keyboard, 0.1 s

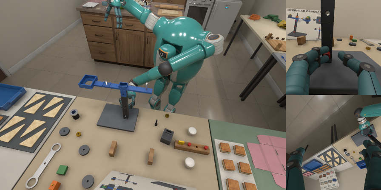R -181 351 962, -19 96 -19, 70 0 -71, 126, tips 0 -75 146, 12 74 147, -12 74 147. L -85 737 588, -19 -2 -98, -98 0 19, 19, tips 0 19 145, 12 -18 147, -12 -17 146. Base. Camera 805, 3 73 68, 100 -4 0

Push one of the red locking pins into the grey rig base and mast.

L> a1 s2
